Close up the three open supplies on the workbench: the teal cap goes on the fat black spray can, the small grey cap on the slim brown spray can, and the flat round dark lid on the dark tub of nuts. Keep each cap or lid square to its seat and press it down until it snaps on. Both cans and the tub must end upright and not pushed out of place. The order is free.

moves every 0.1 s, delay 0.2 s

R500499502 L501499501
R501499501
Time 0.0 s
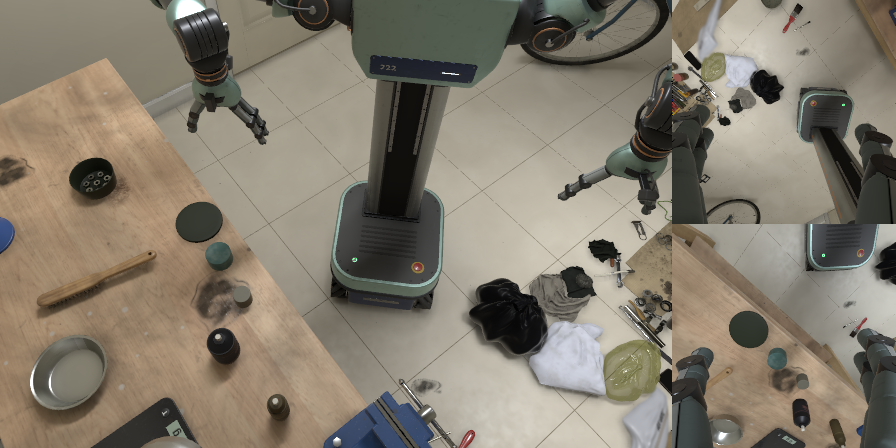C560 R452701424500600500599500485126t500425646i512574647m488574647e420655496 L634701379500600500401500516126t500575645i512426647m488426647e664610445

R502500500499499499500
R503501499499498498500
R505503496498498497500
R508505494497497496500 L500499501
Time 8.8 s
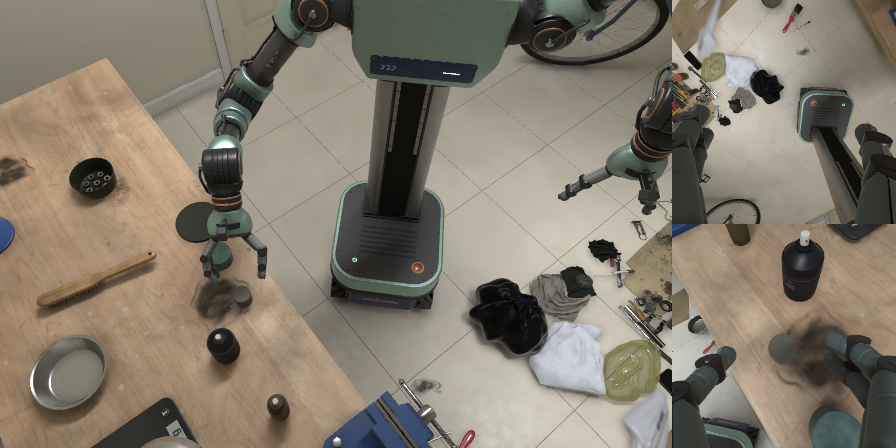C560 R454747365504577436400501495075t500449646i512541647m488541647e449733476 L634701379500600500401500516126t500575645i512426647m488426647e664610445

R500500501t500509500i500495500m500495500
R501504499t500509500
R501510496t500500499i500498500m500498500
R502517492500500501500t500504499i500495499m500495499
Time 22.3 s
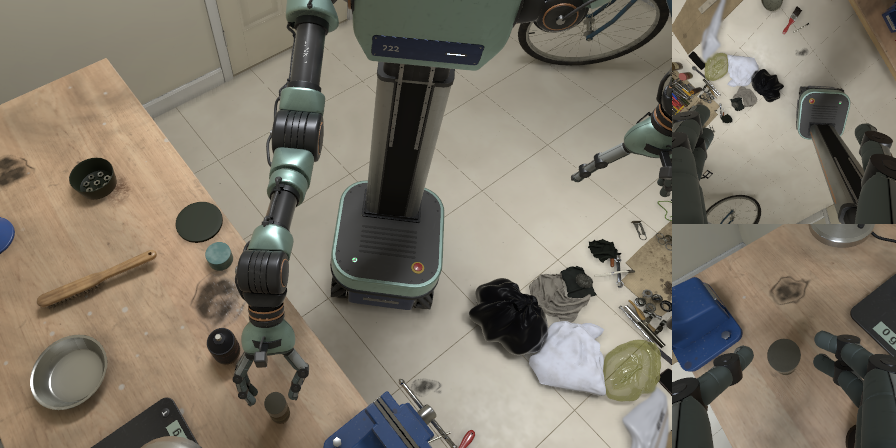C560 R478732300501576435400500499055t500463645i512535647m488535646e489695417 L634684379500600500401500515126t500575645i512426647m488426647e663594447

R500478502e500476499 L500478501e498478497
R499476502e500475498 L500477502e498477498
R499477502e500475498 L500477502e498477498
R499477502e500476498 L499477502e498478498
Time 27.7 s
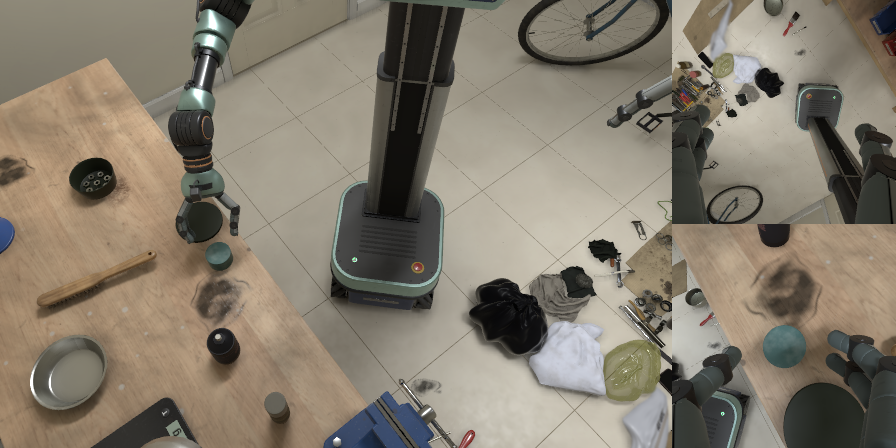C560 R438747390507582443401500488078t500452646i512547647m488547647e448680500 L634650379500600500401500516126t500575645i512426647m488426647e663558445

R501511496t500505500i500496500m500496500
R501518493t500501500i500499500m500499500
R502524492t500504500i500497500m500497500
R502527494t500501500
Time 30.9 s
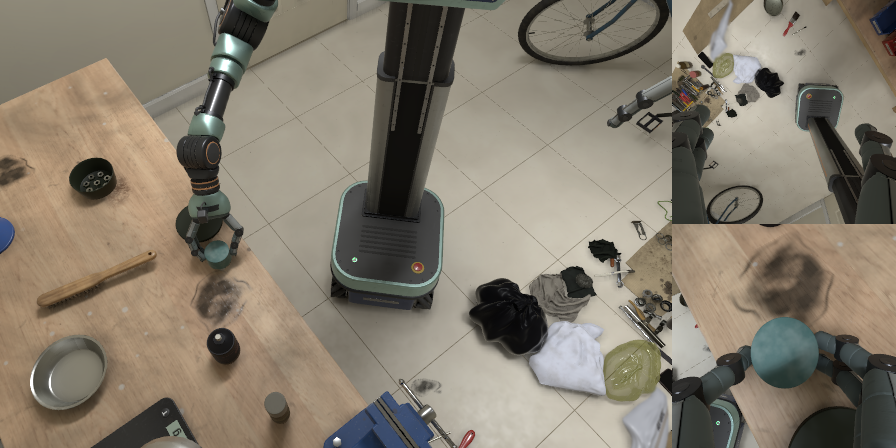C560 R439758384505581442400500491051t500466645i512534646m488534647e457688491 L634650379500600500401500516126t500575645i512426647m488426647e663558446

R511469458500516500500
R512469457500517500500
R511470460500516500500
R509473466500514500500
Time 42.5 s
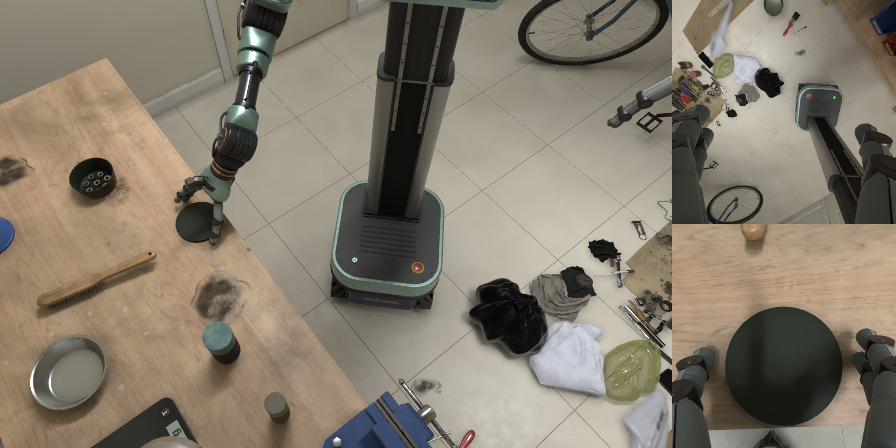C560 R423766411448579466440494580126t500427645i512572647m488572647e468692504 L634650379500600500401500516126t500575645i512426647m488426647e663558445

hold
hold
Rt500509500i500492500m500492500
Rt500513500i500488500m500488500
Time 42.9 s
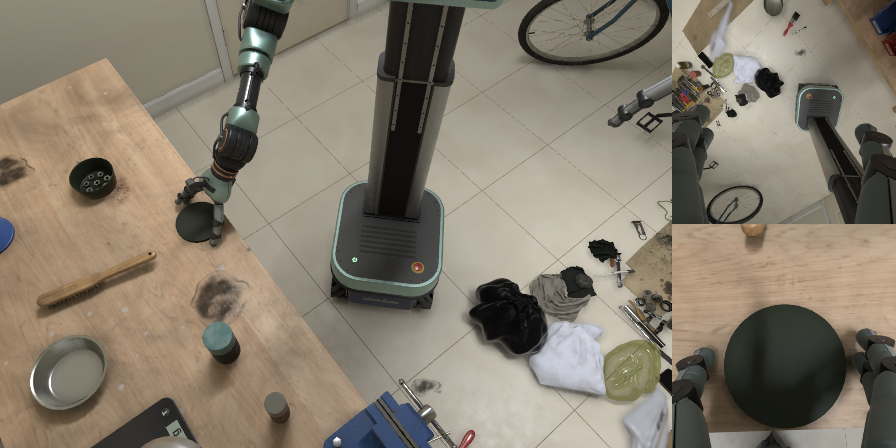C560 R423766411449578465440495580126t500427645i512572647m488572647e468692504 L634650379500600500401500516126t500575645i512426647m488426647e663558445

Rm500488500
Rt500504501i500501500m500497501
Rt500506502i500499501m500495502
Rt500508502i500497501m500494502
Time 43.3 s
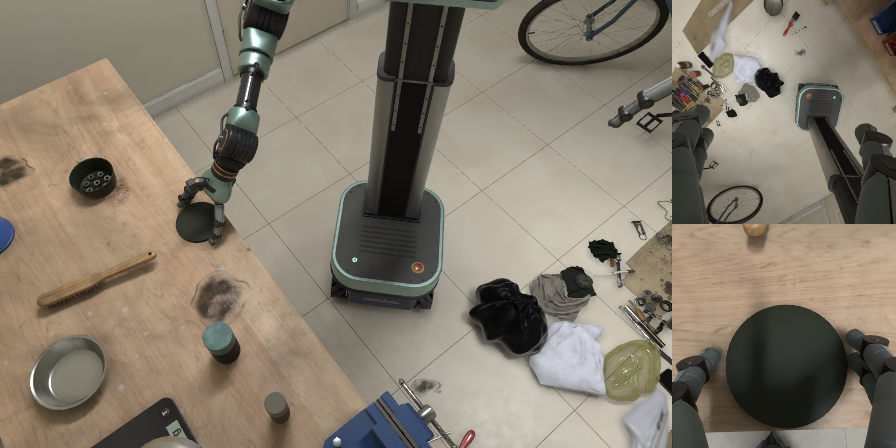C560 R424766410448578465439495579111t500435645i512561647m488565646e468692503 L634650379500600500401500516126t500575645i512426647m488426647e663558445

hold
hold
Ri500498500m500493501
hold
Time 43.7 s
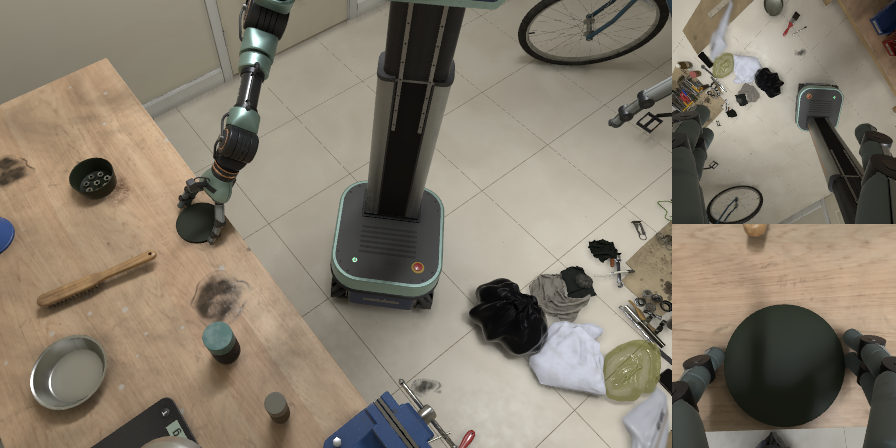C560 R424766410448578466440495579108t500437646i512559648m488565647e468692503 L634650379500600500401500516126t500575645i512426647m488426647e663558445

hold
R498502503
R498501503t500505501m500494501
R498500503i500501500m500495501
R498498503t500504501
R499495502
R499491502i500501499
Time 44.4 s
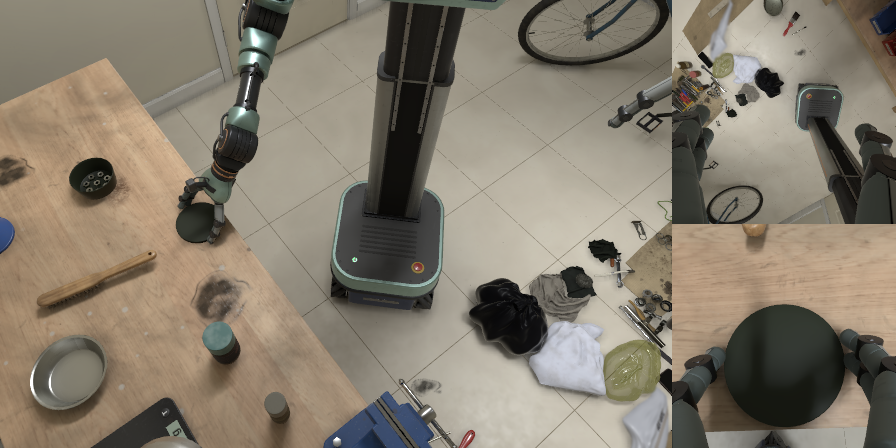C560 R423766411449579466440495580107t500437646i512559648m488564646e468692504 L634650379500600500401500516126t500575645i512426647m488426647e663558445

R495482503t500503500
R488476506500501500500
R474479511500502500500
R460485516500502500500
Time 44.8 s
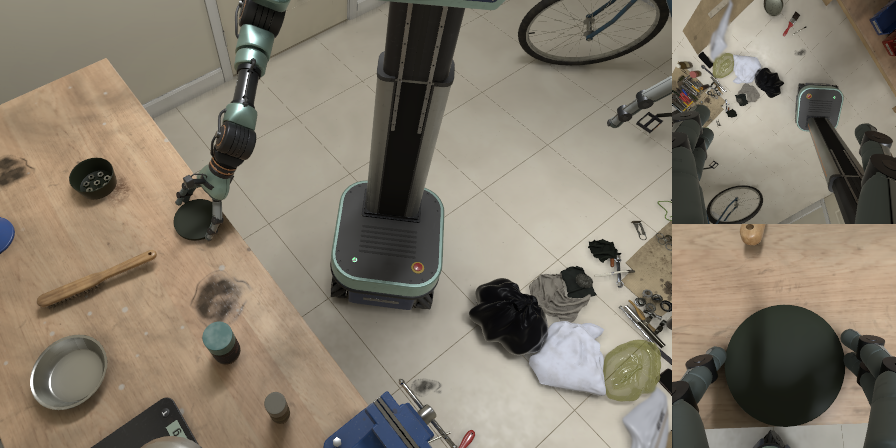C560 R422761412448579466440494580107t500437646i512559647m488564646e463689506 L634650379500600500401500516126t500575645i512426647m488426647e663558446

R454488518500502500500
R453488519500503500500
R453488519500503500500
R455488518500502500500
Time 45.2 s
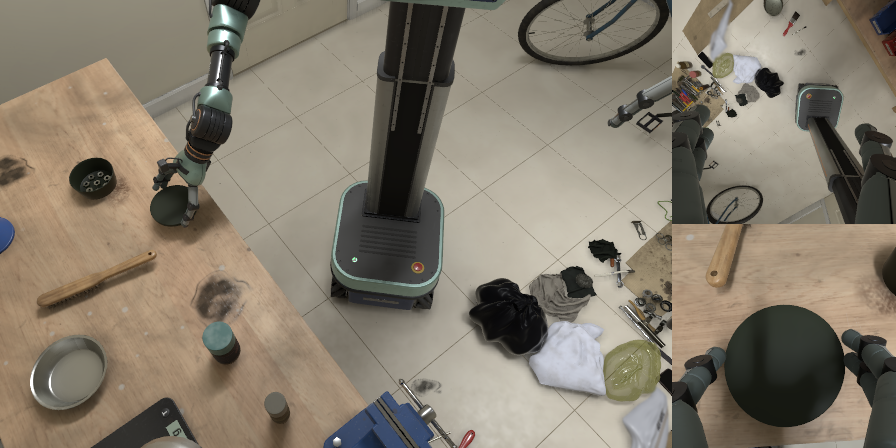C560 R405754418447579468442494582107t500437646i512560647m488564646e446676510 L634650379500600500401500516126t500575645i512426647m488426647e663558445

R458488517500502500500
R465490515500502500500
R473492512500502501500
R484495507
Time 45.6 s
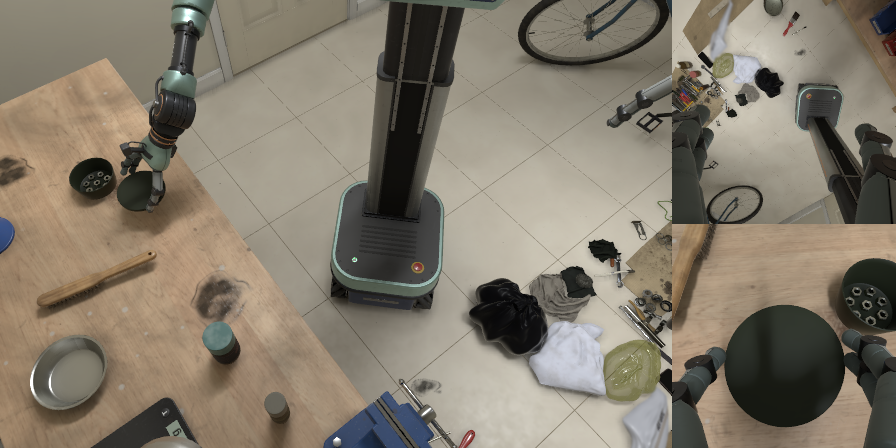C560 R386750426447579470445495584107t500437646i512560647m488564646e435662510 L634650379500600500401500516126t500575645i512426647m488426647e663558445

R493497504
R499498502
hold
hold
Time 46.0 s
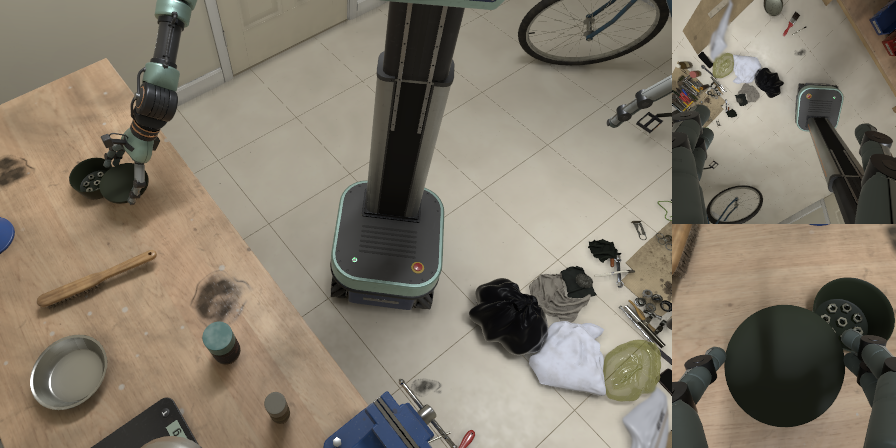C560 R380748429446579471446494584107t500437646i512560647m488564646e433659510 L633650379500600500401500516126t500575645i512426647m488426647e663558445

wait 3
R501500500
hold
R501499501
hold
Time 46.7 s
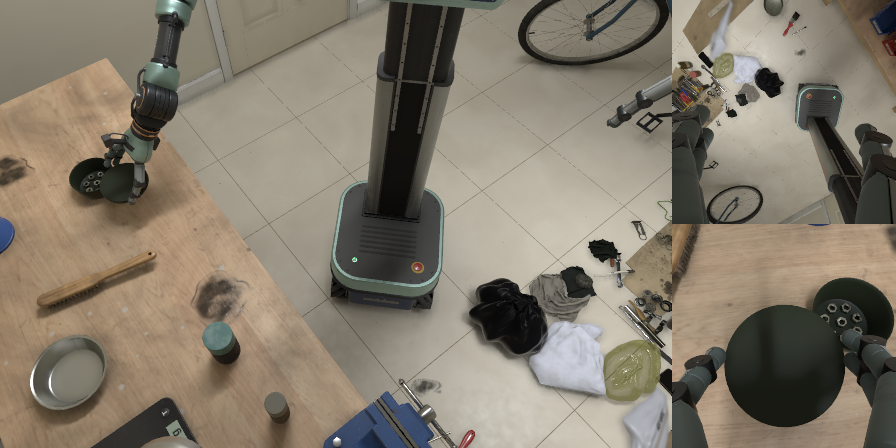C560 R380749428446579471446494584107t500437646i512560647m488564646e433660510 L634650379500600500401500516126t500575645i512426647m488426647e663558445

R500498502
R495499504
R488499506
R479499510
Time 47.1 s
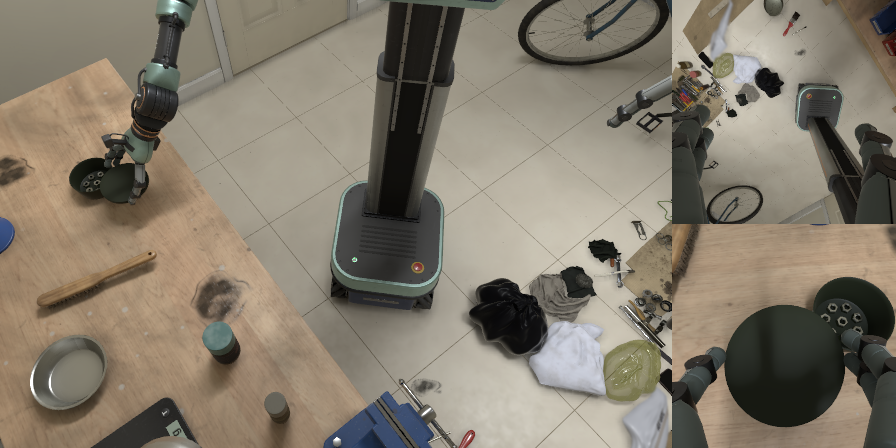C560 R380748429446579471446494584107t500437646i512560647m488564646e433660510 L634650379500600500401500516126t500575645i512426647m488426647e663558445

R472500513
R468500515
R468499515
R468499515
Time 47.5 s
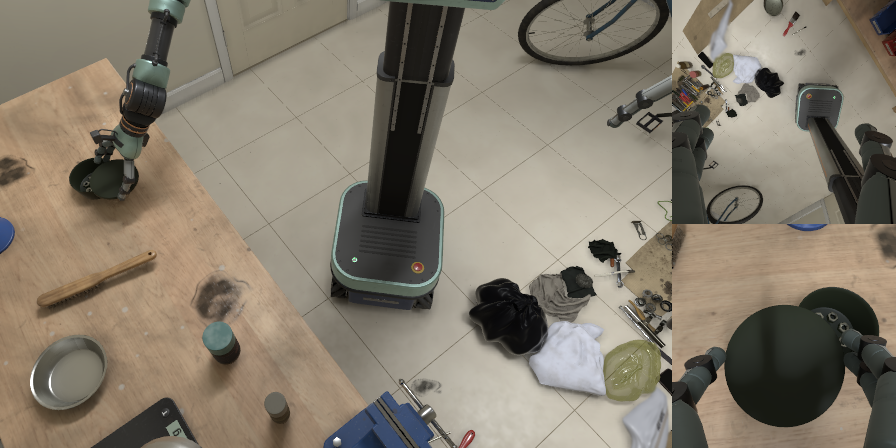C560 R370749433446579471446494584107t500437646i512560647m488564646e431657508 L634650379500600500401500516126t500575645i512426647m488426647e663558445

R471500514500500500500
R479504511
R488508507
R496510503
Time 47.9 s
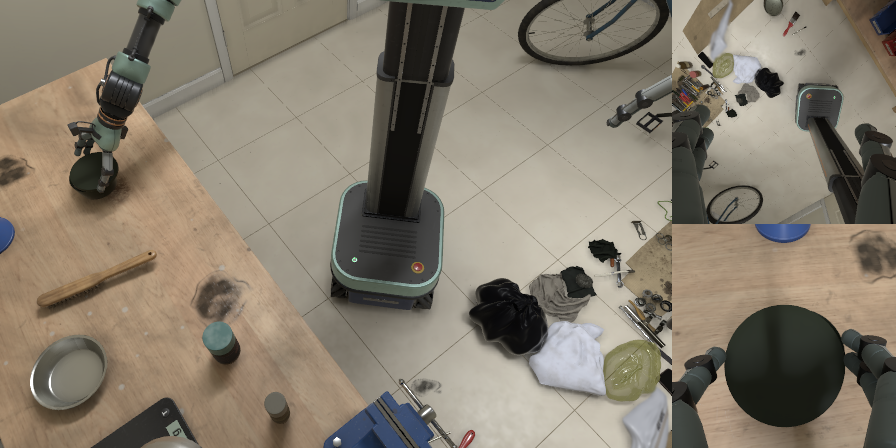C560 R357749439446579471446494584107t500437646i512560647m488564646e431658506 L633650379500600500401500516126t500575645i512426647m488426647e663558445

R499509501
R501508501
R501507501
hold
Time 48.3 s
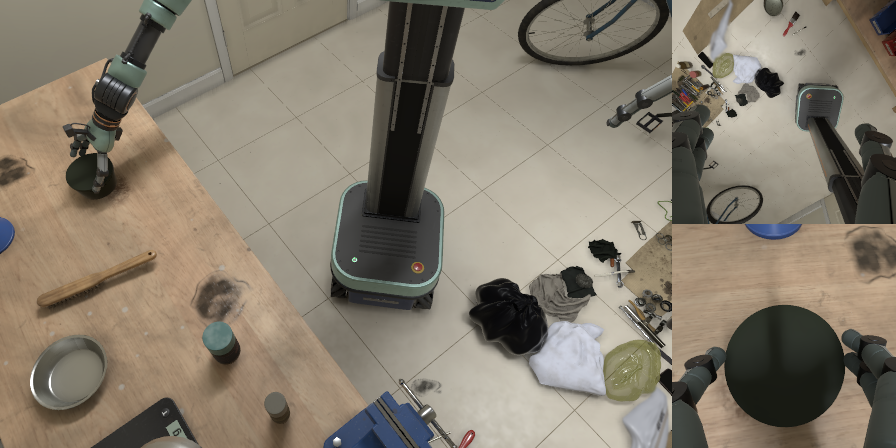C560 R355754440446579471446494584107t500437646i512560647m488564646e434664503 L633650379500600500401500516126t500575645i512426647m488426647e663558445

hold
hold
hold
R501501501
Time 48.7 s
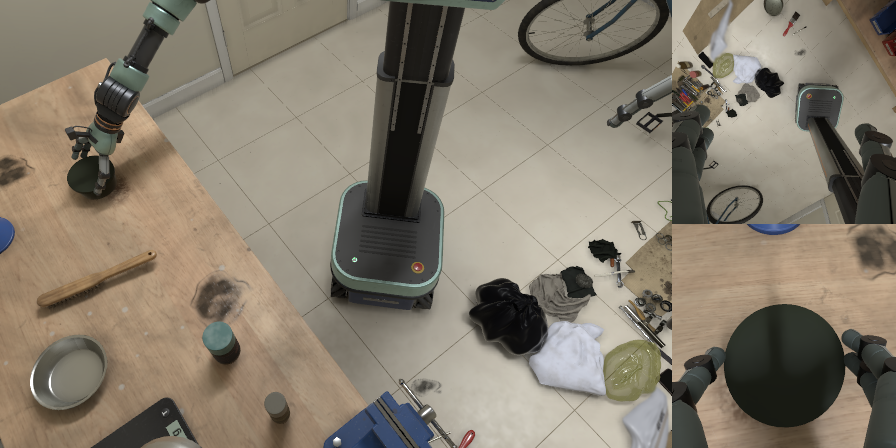C560 R355755440446579471446494584108t500437645i512560647m488564646e434665503 L634650379500600500401500516126t500575645i512426647m488426647e663558445

R501502501
R501502501
hold
hold
R500500501
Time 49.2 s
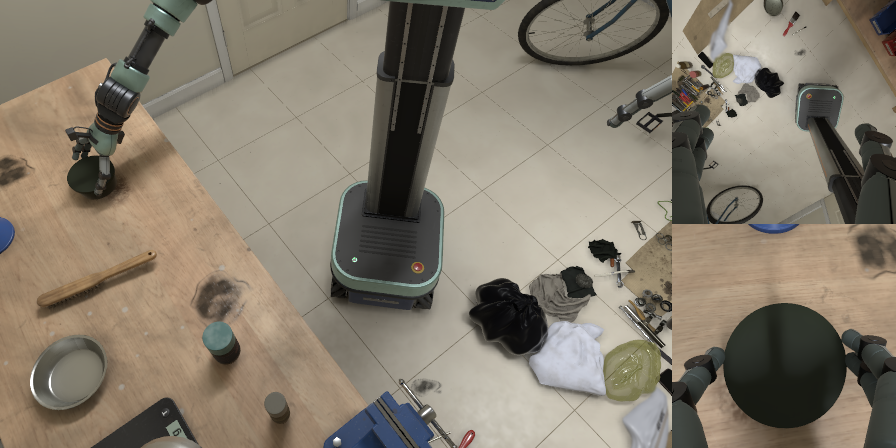C560 R355756440446579471446494584108t500437645i512560647m488564646e435665502 L634650379500600500401500516126t500575645i512426647m488426647e663558445

hold
hold
R500501501
R500503501
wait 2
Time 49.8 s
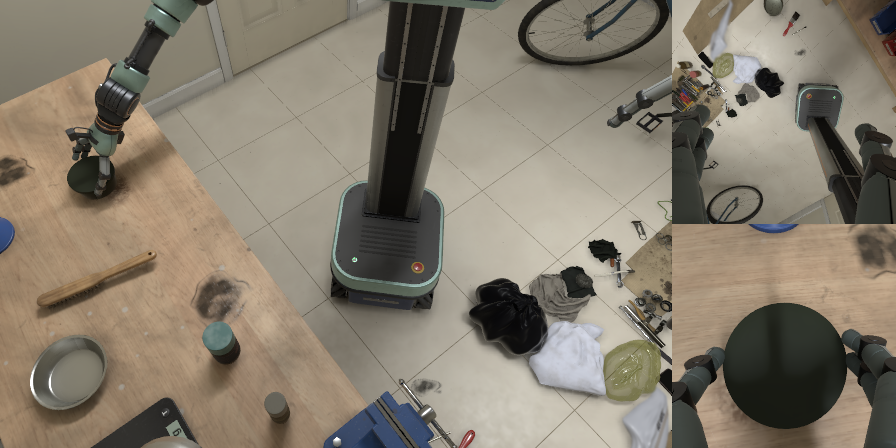C560 R355756440446579471446494584108t500437645i512560647m488564646e435666502 L634650379500600500401500516126t500575645i512426647m488426647e663558445

hold
R501501501
R501502501
hold
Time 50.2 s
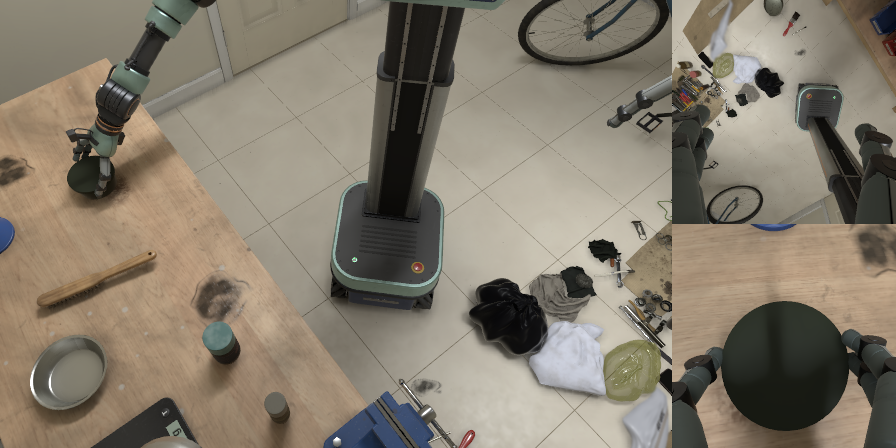C560 R355757440446579471446494584108t500437645i512560647m488564646e435666501 L634650379500600500401500516126t500575645i512426647m488426647e663558445

hold
Rt500502500m500497500
Rt500501500m500499500
Rt500499500i500501500m500501500
Rt500498500i500502500m500502500
Rt500496500i500504500m500503500
Rt500495500i500505500m500504500
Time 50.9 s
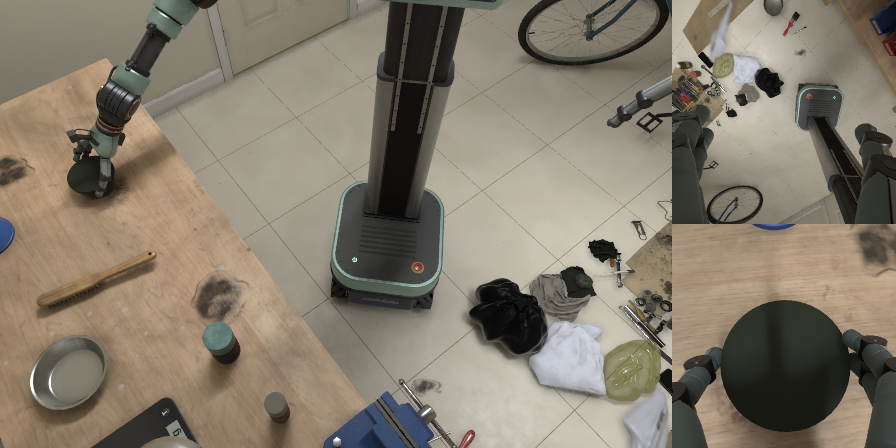C560 R355758440446579471446494584109t500436645i512560647m488566646e436667501 L634650379500600500401500516126t500575645i512426647m488426647e663558445

Rt500495500i500507500
Rm500501501
hold
hold
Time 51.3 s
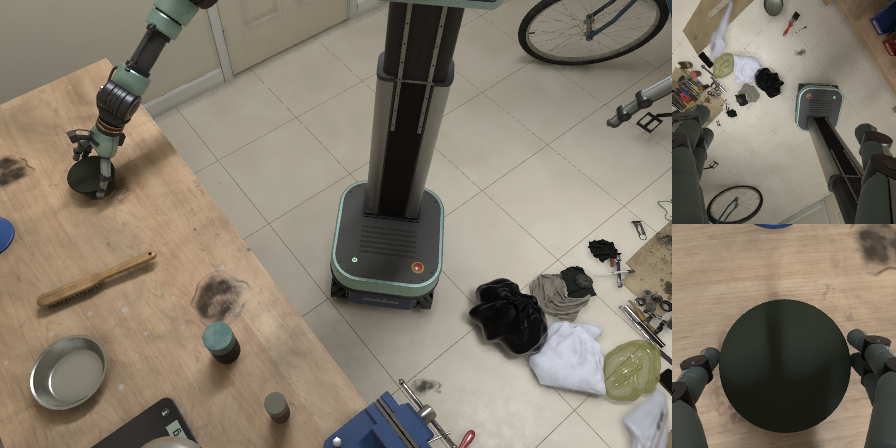C560 R355758440446579471446494584120t500431645i512567647m488570646e436667501 L633650379500600500401500516126t500575645i512426647m488426647e663558445

R500498501
R501493501
R501487501
R501483501501500501500
R501484501
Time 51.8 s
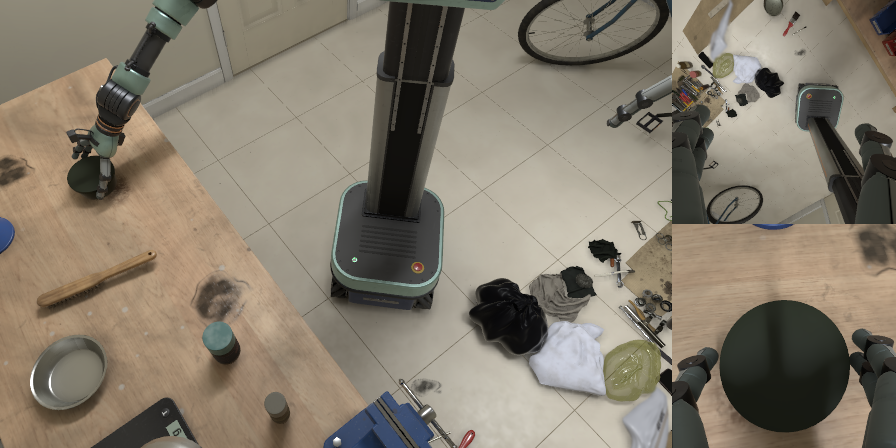C560 R355756440446579471446494584122t500430645i512569647m488569647e434665503 L633650379500600500401500516126t500575645i512426647m488426647e663558445

R501490501
R501496501
hold
Rt500506501i500496500m500496500
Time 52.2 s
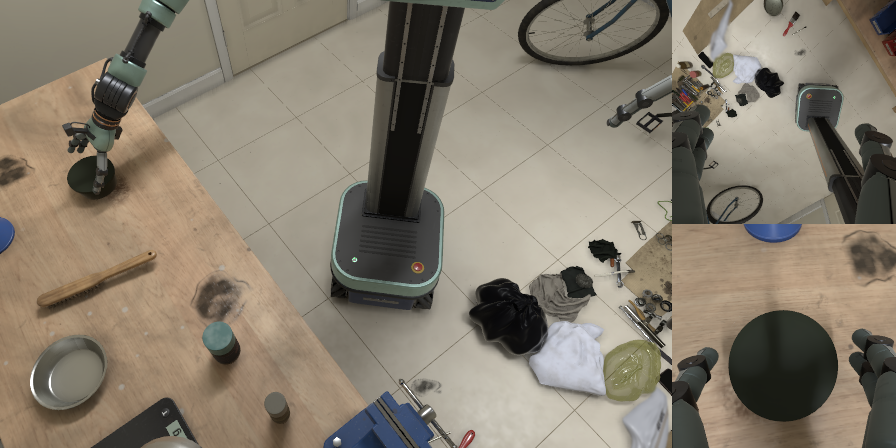C560 R355751440445579472446493584122t500430645i512569647m488569647e432661505 L634650379500600500401500516126t500575645i512426647m488426647e663558445

Rt500514500i500488500m500488500
hold
Ri500489500m500489500
Rt500504500i500489500m500489500
Rt500504500i500496500m500496500
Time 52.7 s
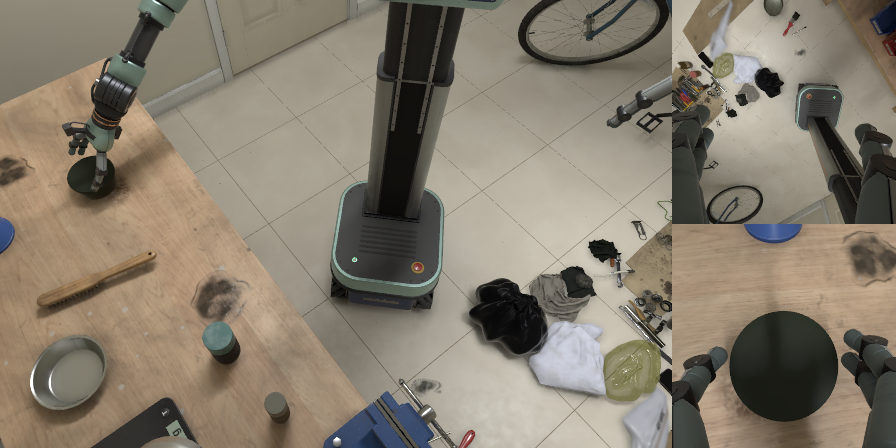C560 R355751440445579472446493584099t500443645i512558647m488558647e432661505 L634650379500600500401500516126t500575645i512426647m488426647e663558445

Rt500505500i500496500m500496500
Ri500501500m500501500
Rt500504501i500492500m500492500
Rt500499500i500497500m500497500
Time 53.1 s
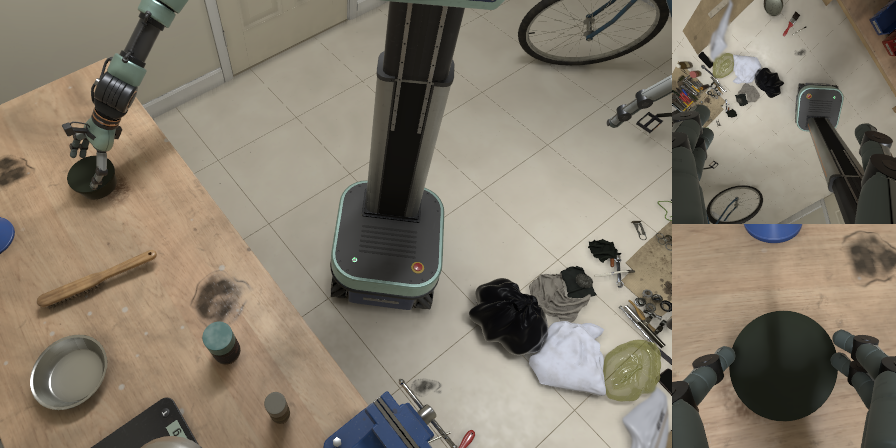C560 R355751440445579472446493584087t500447645i512552647m488552647e432661505 L634650379500600500401500516126t500575645i512426647m488426647e663558445

Rt500501500i500499500m500499500
Rt500516499i500490500m500489500
Rt500502500i500500499m500500499
Rt500507500i500493500m500493500
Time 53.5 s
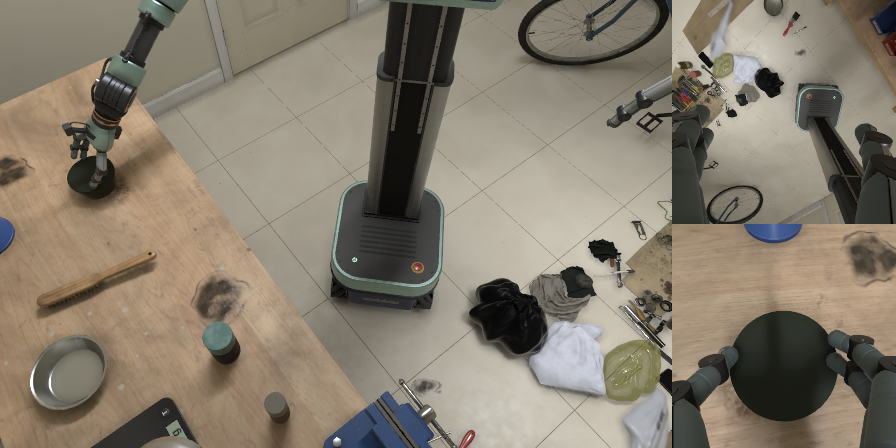C560 R355751440445579472446493584082t500449646i512548647m488548647e432661505 L634650379500600500401500516126t500575645i512426647m488426647e663558445

Rt500493500i500505500m500505500
Rt500496500
hold
hold
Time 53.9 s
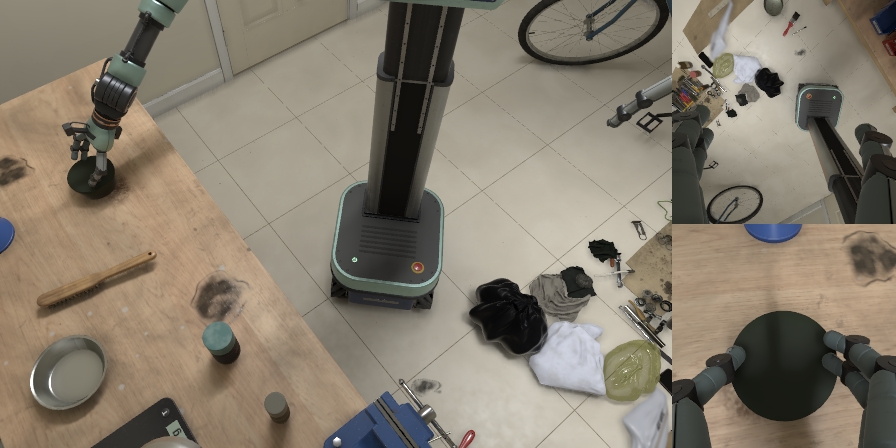C560 R355751440445579472446493584076t500453646i512546647m488546647e432661505 L634650379500600500401500516126t500575645i512426647m488426647e663558445

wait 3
R501498501
R500497501
hold
hold
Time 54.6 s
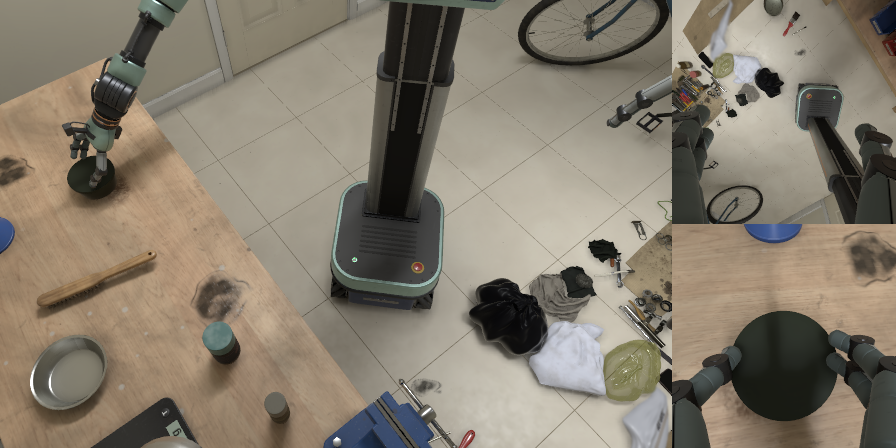C560 R355751440445579472446493584079t500451646i512548647m488548647e432660505 L634650379500600500401500516126t500575645i512426647m488426647e663558445

hold
R501503501
R502507501
R503510501
R503510502
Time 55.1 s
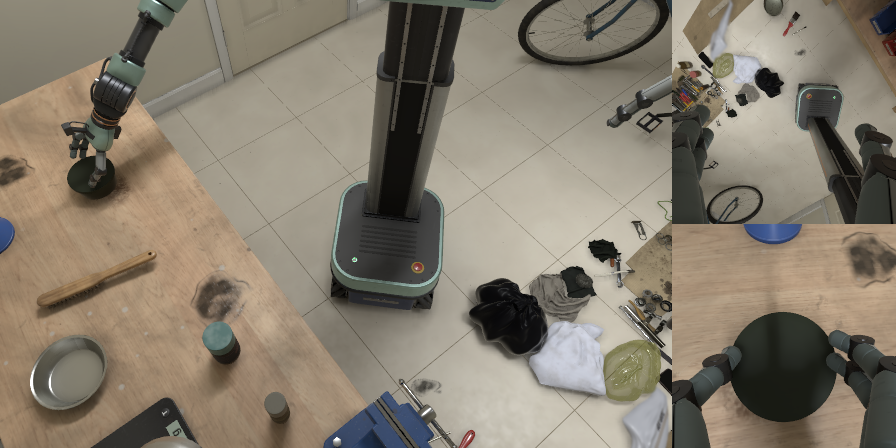C560 R355752440445579472446493584079t500451646i512548647m488548647e433662504 L634650379500600500401500516126t500575645i512426647m488426647e663558445

R504515503
R505520504501500499500t500498500m500499500
R505523506
R505527507t500495500m500495501
